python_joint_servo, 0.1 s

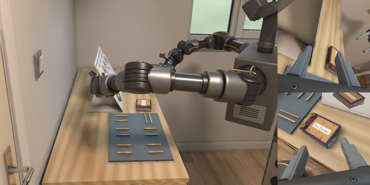R joints 94 46 -103 98 -30 19 -103, 601 -143 940, 20 76 -62, 97 -26 0, 60. L joints 100 39 -127 76 9 36 -55, 699 181 974, 29 -87 -40, -72 -48 51, 44. Torso joints 659. Base. Camera -55 1259 1483, 45 -81 -37, -87 -50 4
right.servo_j([1.647, 0.795, -1.798, 1.713, -0.518, 0.326, -1.798])
right.gripper.move(0.060)
left.servo_j([1.746, 0.685, -2.210, 1.322, 0.154, 0.635, -0.966])
left.gripper.move(0.044)
torso.move(0.659)
base.move(0.000, 0.000, 0.000)

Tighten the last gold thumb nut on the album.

right.servo_j([1.648, 0.794, -1.798, 1.712, -0.519, 0.327, -1.797])
left.servo_j([1.793, 0.758, -2.174, 1.455, 0.067, 0.588, -1.005])
left.gripper.move(0.058)
